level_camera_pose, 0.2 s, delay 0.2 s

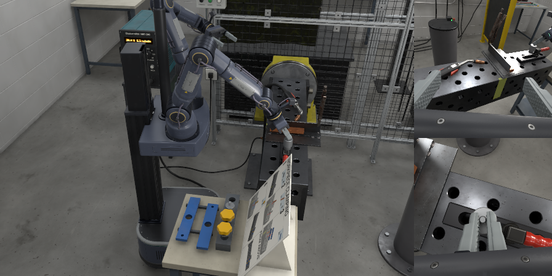R 328 942 1438, 52 85 10, 19 0 -98, 9. L 98 751 2055, 73 30 -61, -63 -6 -78, 110. Base. Camera 1177, -1 55 83, 100 2 0
R582735610552585510519500402009 L525688764573530439437494422110 B500500500

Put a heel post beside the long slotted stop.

R592745607552585510519500402000
